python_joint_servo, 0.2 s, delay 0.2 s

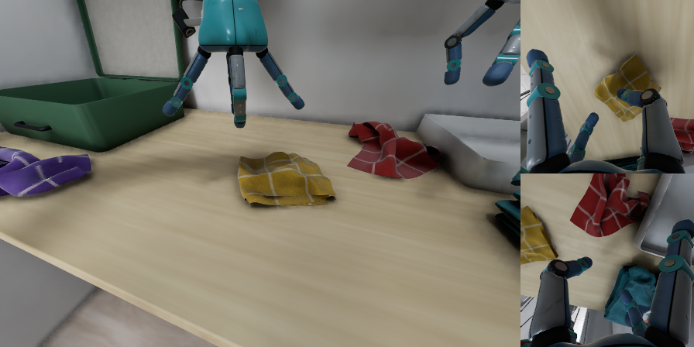R joints 94 73 -83 110 -77 83 11, 440 -283 983, 1 0 -100, -71 -70 -1, 60, tips 0 -36 123, 96 0 108, 0 37 123, -93 0 111. L joints 96 33 -81 94 -83 83 92, 439 46 936, 0 0 -100, 98 22 0, 41, tips 0 27 123, 93 0 111, 0 -27 123, -93 0 112. Torso joints 404. Base. Head 2 34. Camera 166 3 1014, 83 3 -56, 4 -100 0
right.servo_j([1.645, 1.276, -1.452, 1.921, -1.336, 1.451, 0.184])
right.gripper.move(0.060)
right.move_thumb(0.000, -0.036, 0.123)
right.move_index(0.096, 0.000, 0.108)
right.move_middle(0.000, 0.037, 0.123)
right.move_ring(-0.093, 0.000, 0.111)
left.servo_j([1.675, 0.580, -1.415, 1.641, -1.442, 1.445, 1.603])
left.gripper.move(0.041)
left.move_thumb(0.000, 0.027, 0.123)
left.move_index(0.093, 0.000, 0.111)
left.move_middle(0.000, -0.027, 0.123)
left.move_ring(-0.093, 0.000, 0.112)
torso.move(0.404)
base.move(0.000, 0.000, 0.000)
head.move(0.035, 0.592)

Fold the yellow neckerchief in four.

right.servo_j([1.669, 1.320, -1.479, 1.940, -1.319, 1.445, 0.158])
right.move_thumb(0.000, -0.037, 0.123)
right.move_index(0.096, 0.000, 0.109)
right.move_ring(-0.096, 0.000, 0.108)
left.servo_j([1.696, 0.290, -1.443, 1.354, -1.460, 1.417, 1.616])
left.gripper.move(0.044)
left.move_thumb(0.000, 0.029, 0.123)
left.move_index(0.096, 0.000, 0.108)
left.move_middle(0.000, -0.029, 0.123)
left.move_ring(-0.096, 0.000, 0.108)
